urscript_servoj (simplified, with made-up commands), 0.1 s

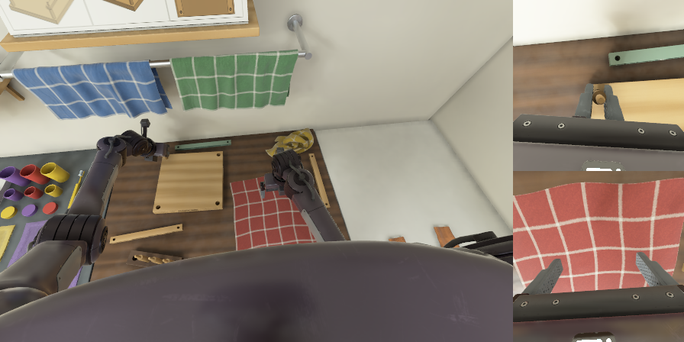R joints -4 1 -14 96 -1 -92 15, 421 -135 843, 0 0 -100, 0 -100 0, 110. L joints 35 21 -16 42 -36 -39 28, 669 307 833, 43 -9 -90, -21 -98 0, 15. Torso joints 863. Base. Head -8 60. Camera 122 -8 1556, 49 -7 -87, -14 -99 0
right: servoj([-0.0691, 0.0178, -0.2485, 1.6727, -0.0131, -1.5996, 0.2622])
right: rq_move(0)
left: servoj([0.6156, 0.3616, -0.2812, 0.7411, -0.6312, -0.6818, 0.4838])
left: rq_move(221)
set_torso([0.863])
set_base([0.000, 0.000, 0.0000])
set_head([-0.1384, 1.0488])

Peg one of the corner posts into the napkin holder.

left: servoj([0.6220, 0.3565, -0.2863, 0.7172, -0.6245, -0.6756, 0.4742])
left: rq_move(254)
set_base([0.000, 0.000, -0.0003])
